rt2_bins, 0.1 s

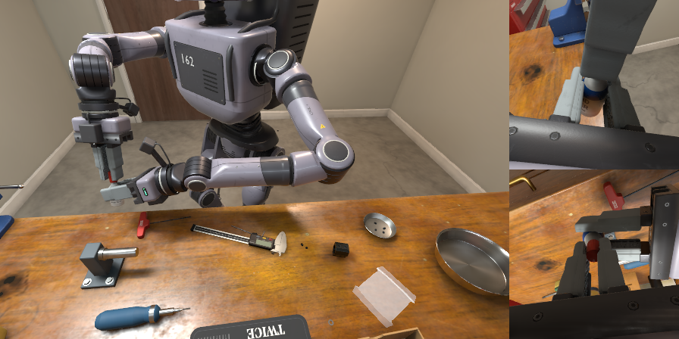R 520 133 144, 28 23 -93, -58 81 2, 14. L 533 138 102, 62 -74 -26, -77 -53 -34, 26. Camera 625 624 497, -59 -48 -65, -64 77 2

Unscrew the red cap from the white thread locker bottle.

0 128 128 128 128 128 128 255 128 128 128 128 128 128 254
